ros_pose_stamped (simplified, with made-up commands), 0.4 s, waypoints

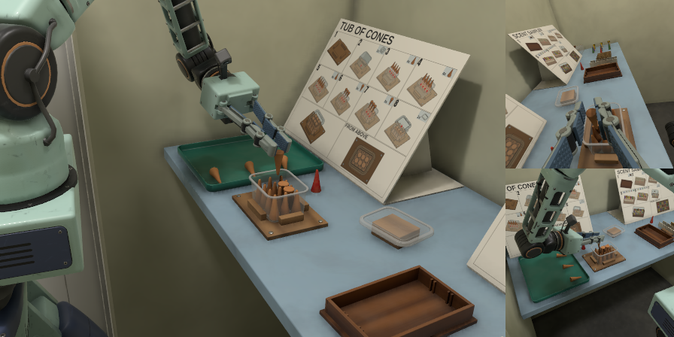R 435 153 122, 29 -90 -33, -95 -30 1, 19. Camera 128 -667 476, 28 86 -42, 95 -31 0
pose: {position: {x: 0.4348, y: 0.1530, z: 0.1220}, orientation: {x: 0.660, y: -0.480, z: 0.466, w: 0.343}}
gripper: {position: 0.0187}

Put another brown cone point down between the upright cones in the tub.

pose: {position: {x: 0.4350, y: 0.1531, z: 0.0841}, orientation: {x: 0.660, y: -0.480, z: 0.466, w: 0.343}}
gripper: {position: 0.0169}
